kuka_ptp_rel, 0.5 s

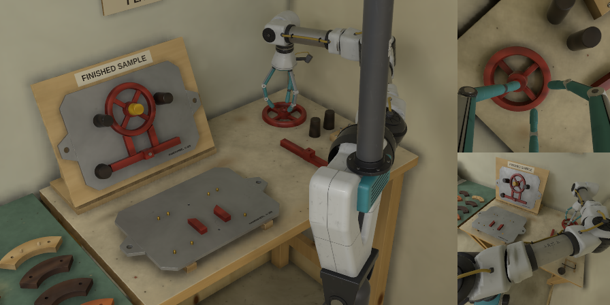R joints 113 73 -116 71 98 -85 -97, 519 -690 69, 0 0 -100, -5 100 0, 58, tips 0 -35 199, 31 18 199, -31 18 199. Torso joints 330. Base. Camera -320 1039 1141, 44 -71 -55, -86 -51 -2

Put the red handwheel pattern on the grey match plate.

PTP_REL {A1 -1.95, A2 -2.12, A3 0.96, A4 -6.03, A5 1.09, A6 -0.16, A7 -2.57}
GRIP(58.0)
